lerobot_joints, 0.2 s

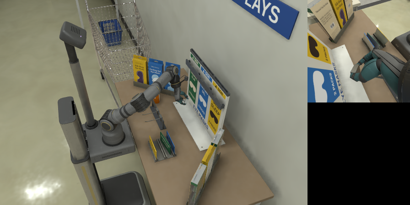R joints 39 47 83 83 108 -100 16, 545 -4 223, 67 -13 -73, -66 -56 -51, 15, tips 13 20 104, 13 56 106, 6 38 53. Torso joints 577. Base. Camera 10 -1111 1344, 21 70 -68, 95 -30 -3
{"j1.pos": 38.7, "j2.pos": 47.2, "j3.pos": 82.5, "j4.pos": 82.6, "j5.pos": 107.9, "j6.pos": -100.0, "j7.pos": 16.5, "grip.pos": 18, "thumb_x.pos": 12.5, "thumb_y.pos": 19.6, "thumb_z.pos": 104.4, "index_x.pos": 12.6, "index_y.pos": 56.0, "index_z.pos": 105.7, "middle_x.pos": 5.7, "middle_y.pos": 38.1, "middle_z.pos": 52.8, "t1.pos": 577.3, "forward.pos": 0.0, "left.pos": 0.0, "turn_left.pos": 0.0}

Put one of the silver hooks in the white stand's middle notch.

{"j1.pos": 39.3, "j2.pos": 43.8, "j3.pos": 83.6, "j4.pos": 82.1, "j5.pos": 103.5, "j6.pos": -99.2, "j7.pos": 4.5, "grip.pos": 0, "thumb_x.pos": 13.3, "thumb_y.pos": 27.5, "thumb_z.pos": 103.1, "index_x.pos": 13.5, "index_y.pos": 48.8, "index_z.pos": 104.2, "middle_x.pos": 5.7, "middle_y.pos": 38.2, "middle_z.pos": 52.8, "t1.pos": 577.4, "forward.pos": -0.1, "left.pos": 0.1, "turn_left.pos": 0.0}
